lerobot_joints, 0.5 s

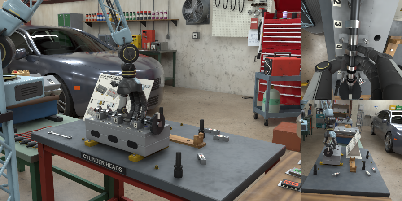R joints 49 32 0 128 4 18 -38, 397 -388 157, 4 -2 -100, 96 -27 4, 11, tips 0 -17 175, 30 23 178, 0 17 178, -30 31 178. Torso joints 609. Camera -809 -1011 524, 89 39 -21, 40 -92 0
{"j1.pos": 49.3, "j2.pos": 31.9, "j3.pos": -0.3, "j4.pos": 127.5, "j5.pos": 3.9, "j6.pos": 18.2, "j7.pos": -37.8, "grip.pos": 7, "thumb_x.pos": 0.0, "thumb_y.pos": -17.4, "thumb_z.pos": 174.6, "index_x.pos": 30.3, "index_y.pos": 23.4, "index_z.pos": 177.9, "middle_x.pos": 0.0, "middle_y.pos": 17.1, "middle_z.pos": 178.2, "ring_x.pos": -30.3, "ring_y.pos": 31.0, "ring_z.pos": 178.3, "t1.pos": 609.3}

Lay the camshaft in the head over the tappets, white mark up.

{"j1.pos": 49.4, "j2.pos": 31.8, "j3.pos": -0.4, "j4.pos": 127.6, "j5.pos": 3.9, "j6.pos": 18.3, "j7.pos": -37.9, "grip.pos": 14, "thumb_x.pos": 0.0, "thumb_y.pos": -24.8, "thumb_z.pos": 175.3, "index_x.pos": 30.3, "index_y.pos": 29.3, "index_z.pos": 178.2, "middle_x.pos": 0.0, "middle_y.pos": 23.2, "middle_z.pos": 178.4, "ring_x.pos": -30.3, "ring_y.pos": 36.7, "ring_z.pos": 178.4, "t1.pos": 609.3}
